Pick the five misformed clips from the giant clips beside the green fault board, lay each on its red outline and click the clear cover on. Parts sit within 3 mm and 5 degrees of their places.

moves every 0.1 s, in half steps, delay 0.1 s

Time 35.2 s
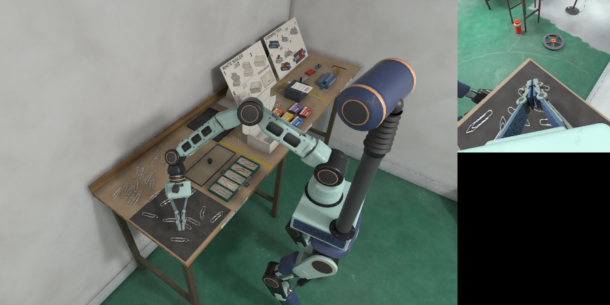C544 R447779436505579438406483471000e519677490

B495461499
B495461500
B495461500
B495461499
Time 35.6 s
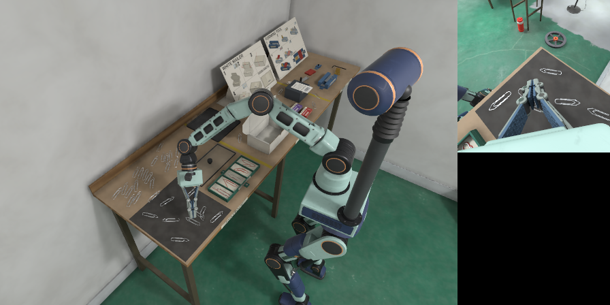C544 R457779451505579438406483471000e529677504

B495462499
B495463500
B495464500
B495464499
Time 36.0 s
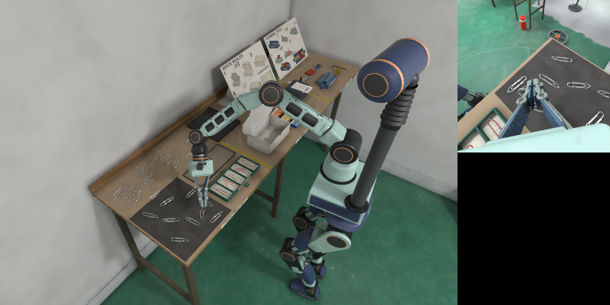C544 R468779464504579438406483471000e539677518

B495465499
B495466500
B496468500
B496470500
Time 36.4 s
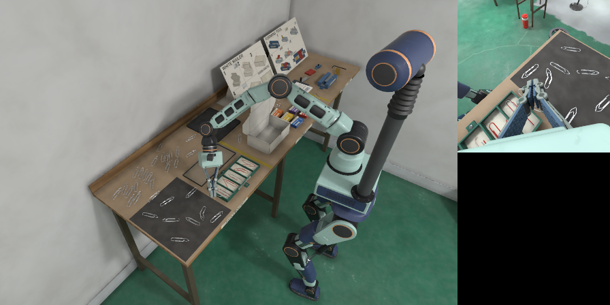C544 R477779477504579438406483471000e549677530

B496471499
R500500500 B496472499
B497473500
B497476500
